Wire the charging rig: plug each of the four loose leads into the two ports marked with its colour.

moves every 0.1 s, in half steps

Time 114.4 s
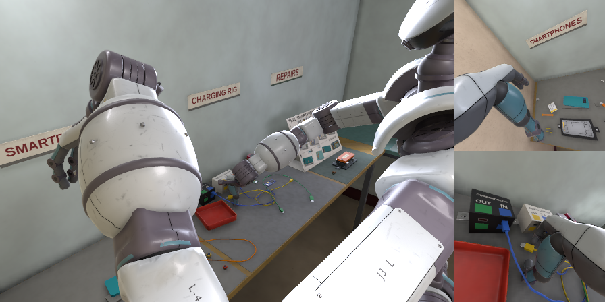C526 R512705547499600507485493599025t523526634i525589635m509555593e614609559 L437583385501600501595500469119t522514652i530370654m506370654e506577282

Rt502501500
hold
R499506502t500504500i500496500
R498508499t500505500
R499508497i500496500
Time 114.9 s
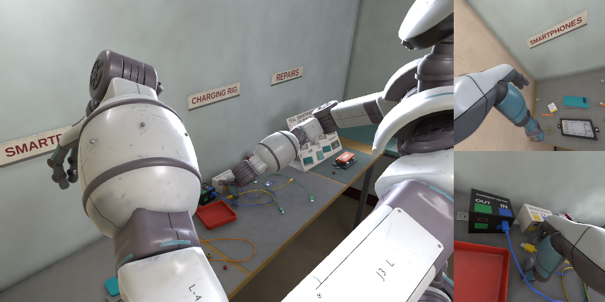C526 R512706547499600507485492599021t523529633i525586635m509555593e614609559 L437583385501600501595500469119t522514652i530370654m506370654e506577282

Ri501496501
Rt501502501i501496501
Rt501502501i501495500
Rt501503501i500495500
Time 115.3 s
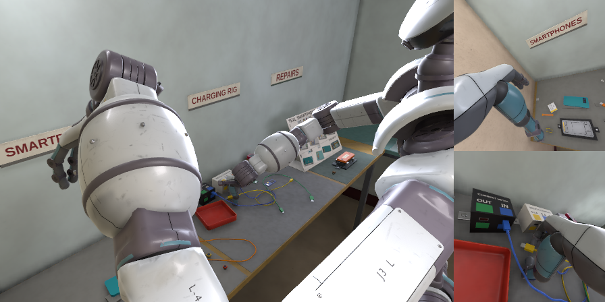C526 R512706546499600508485492599015t523532632i526581635m509555593e613609559 L437583385501600501595500469119t522514652i530370654m506370654e506577282

Rt501504501i500495500
Ri500495500
Rt501504501i501495500
Rt500504501i500495500
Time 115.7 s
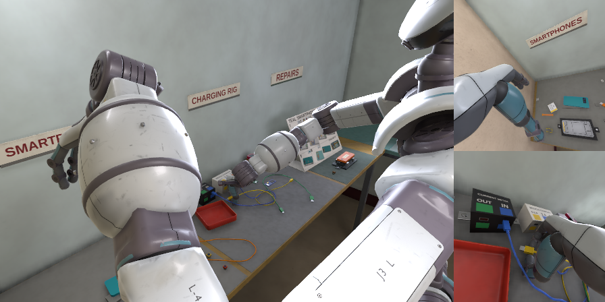C526 R512706546499600508485492599009t524535633i526575635m509555593e613609559 L437583385501600501595500469119t522514652i530370654m506370654e506577282

Rt500504501i500495500
Ri501495500
Rt501500500i500499499
Rt501502499i501497498m500500497
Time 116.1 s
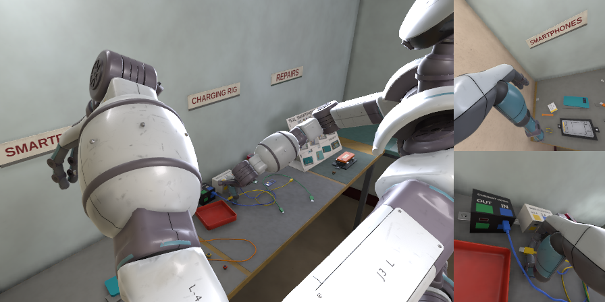C526 R512706546499600508485492599005t524537633i527571636m509555593e613609559 L437583385501600501595500469119t522514652i530370654m506370654e506577282

Rt501504498i501496497m500499496
R501506503m500500496
Rt501506499i501494498m500500496
R501500503m500500496
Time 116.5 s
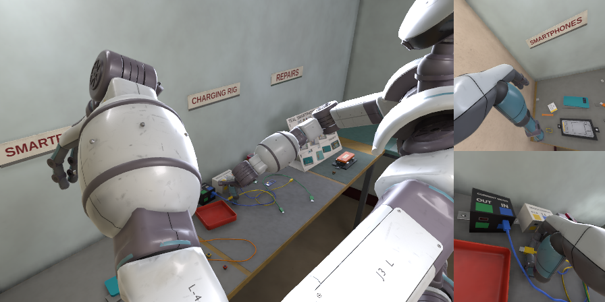C526 R512706546499600508485492599004t524538632i527571635m509554588e613609559 L437583385501600501595500469119t522514652i530370654m506370654e506577282

R502492501t500505499m500500496
R506476502m500500496
R510458502e510476513
R512456503m500500496
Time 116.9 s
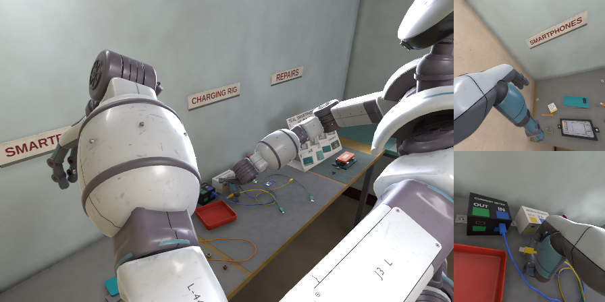C526 R513702547499600508485492599004t524538633i527570636m509554583e615607560 L436583386501600501595500469119t522514652i530370654m506370654e506577282

R510464502
R508482501
Rm500501498
hold
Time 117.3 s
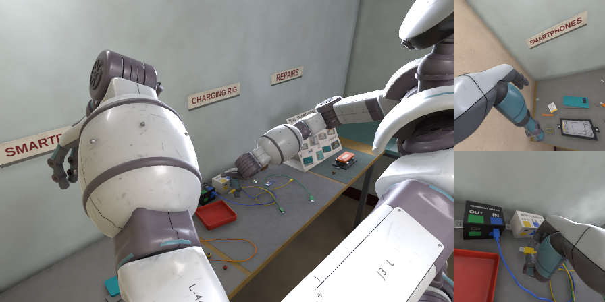C526 R515696547499600508485492599004t524538633i527570636m509555579e617605562 L437583385501600501595500469119t522514652i530370654m506370654e506576282

hold
hold
R502492494500498500500
R506484490500496500500
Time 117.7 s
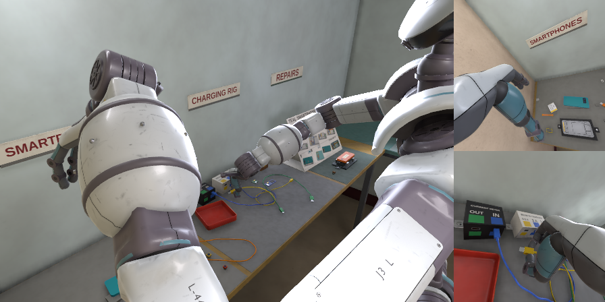C526 R515696547499600508485492598004t524538633i527570636m509555578e617605562 L436583385501600501595500469119t522514652i530370654m506370654e506576282

R513480484500488500500
R522482477501480498500
R531484465500470500500
R537486457498466499500e543476517
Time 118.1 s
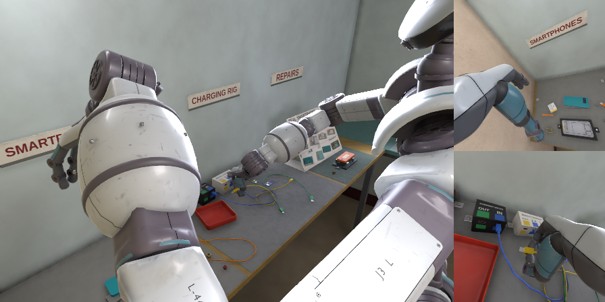C526 R518692542498600508472491596004t524538633i527570636m509555578e622602564 L436583385501600501595500469119t522514652i530370654m506370654e506576282

R542492450498462499500e545476516
R546498445498462499500e544480513
R548506444500462500500
R546512445500462500500
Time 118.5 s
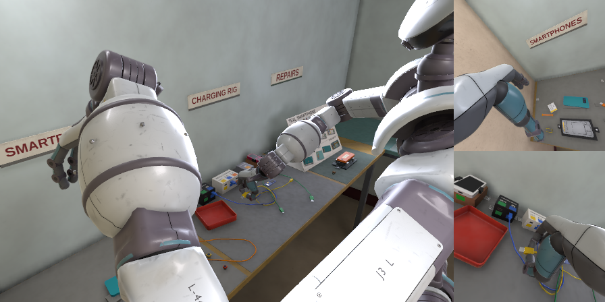C526 R527692531497600508448492585004t524538633i527570636m509555578e631598567 L436583385501600501595500469119t522514652i530370654m506370654e506577282

R542518448498462499500
R538524453498462499500
R533534461498464499500e532494502
R525538471498468499500e523496501
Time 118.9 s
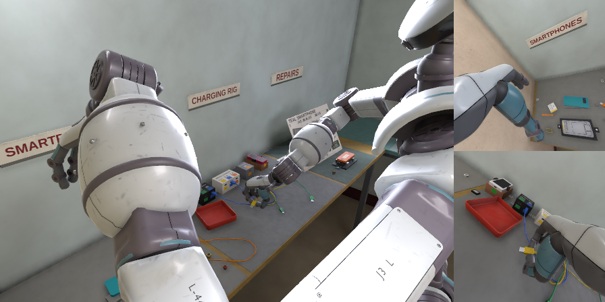C526 R535696522496600507427492568004t524538633i527570636m509555578e639598568 L437583385501600501595500469119t522514652i530370654m506370654e506577282

R516542483498476499500e513500499
R510544491498484499500e507510499
R503534497e501510496
R500524500e499510497
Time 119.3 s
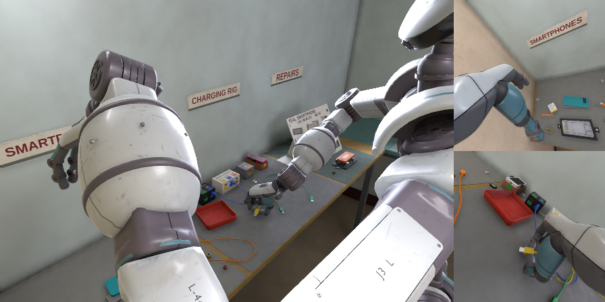C526 R538705519496600505419493559004t524538633i527570636m509555578e640599567 L436583385501600501595499469119t522514652i530370654m506370654e506577282

R497510501499500502500e499504497
hold
hold
R500500500
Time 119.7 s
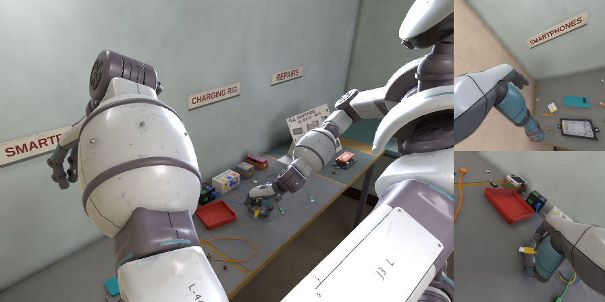C526 R537706519495600505419493559004t524538633i527570636m509555578e640599567 L437583385501600501595500469119t522514652i530370654m506370654e506576282

hold
Rt501503499i500497498
Rt500500499i500499500
Rt500499500i500501500
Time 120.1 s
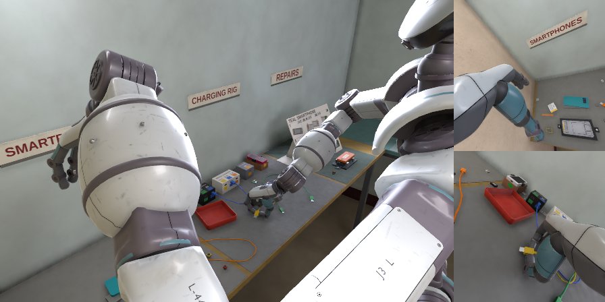C526 R537706519495600505419493559005t524538633i527571636m509555578e640599567 L436583385501600501595500469119t522514652i530370654m506370654e506576282

hold
Rt500499500i500501500
Rt500498500i500501500
Rt500495500i500505499m500500501
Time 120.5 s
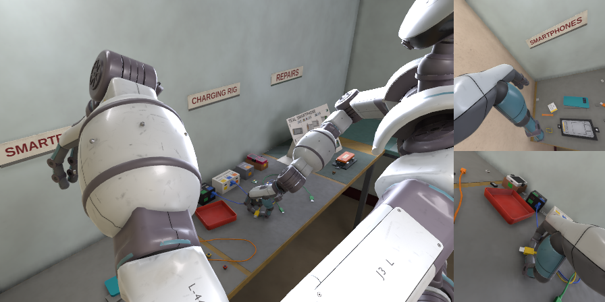C526 R537706519495600505419493559008t524535633i527573636m509555578e640599567 L436583385501600501595500469119t522514652i530370654m506370654e506576282

Rt500492501i498513499m500499507
Rt500493500i498513499m500498509
Rt500494501i498508500m500499509
Ri500502500m500500507
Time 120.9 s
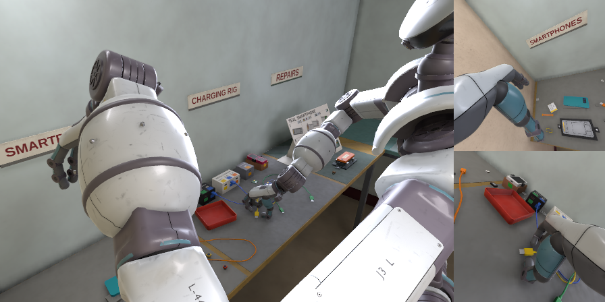C526 R537706519495600505419493559022t524527633i525586635m509554589e640599567 L436583385501600501595500469119t522514652i530370654m506370654e506576282

Rm500501505
Rt501499500
hold
R500496500m500500501
R500488500
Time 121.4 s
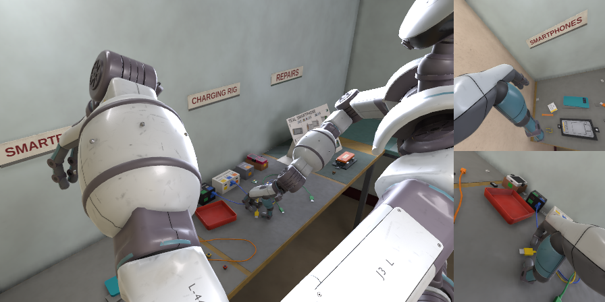C526 R537706519495600505419493559023t524527633i526586635m509554592e640599567 L436583385501600501595500469119t522514652i530370654m506370654e506576282

R500474500t500500501
R500462500t500502500
R500458500t500503500
R500466500t500503500
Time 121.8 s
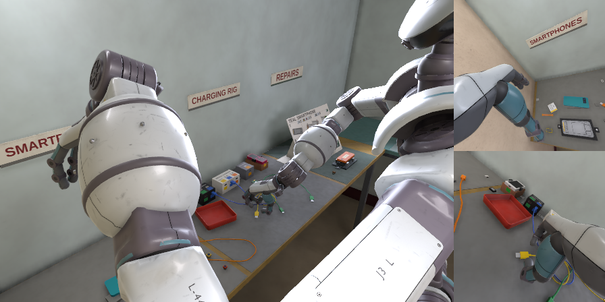C526 R537699519495600505419493559021t525528633i526586635m509554593e642597568 L436583385501600501595500469119t522514652i530370654m506370654e506576282

R500480500t500503500
hold
R500498500
hold
hold
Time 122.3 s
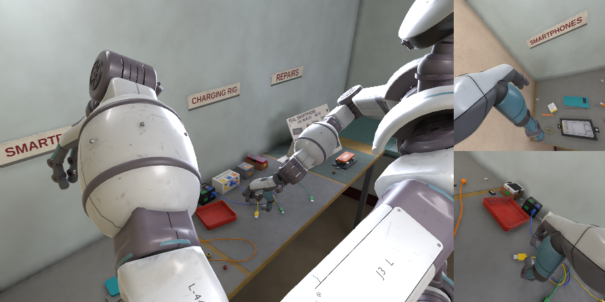C526 R537696519495600505419493559019t525531633i526586635m509554593e643596568 L436583385501600501595500469119t522514652i530370654m506370654e506576282

R500502500500496500500
R500504500500492500500
R499508502500484500500e505488504
R499512502500478500500e509484506
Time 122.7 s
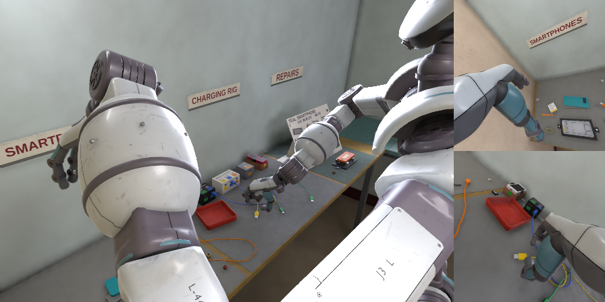C526 R537697519495600505416493554019t525531633i526586635m509554593e643595569 L436583385501600501595500469119t522514652i530370654m506370654e506576282

R499514502500470500500
R500518500500466500500
R500518500499464502500
R500520500499468502500
